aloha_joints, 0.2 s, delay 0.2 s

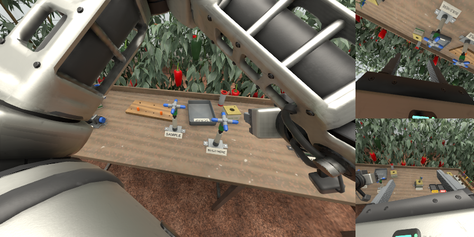R joints 37 75 43 143 -82 94 19, 296 -289 491, 93 24 -29, 33 -88 35, 110. L joints 125 0 -103 117 -108 97 -35, 401 -23 297, 80 17 -58, -37 89 -25, 69. Torso joints 462. Base. Head 32 44. Camera 109 44 489, 61 39 -69, 54 -84 0
[2.174, -0.004, -1.789, 2.045, -1.887, 1.687, -0.609, 0.63, 0.639, 1.306, 0.755, 2.488, -1.440, 1.641, 0.324, 1.00, 0.462, 0.000, 0.000, 0.000, 0.565, 0.765]

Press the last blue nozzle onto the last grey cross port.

done
